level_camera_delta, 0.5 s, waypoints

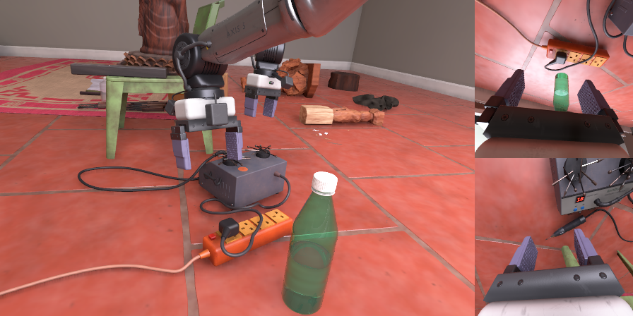R 78 219 857, -7 99 -12, -76 -14 -63, 65. L -36 215 498, 14 96 -25, 82 3 56, 94. Base. Camera 403, 2 39 92, 100 -6 0

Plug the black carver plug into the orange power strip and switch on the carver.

R499500499499500500529 L499500499 B500500500
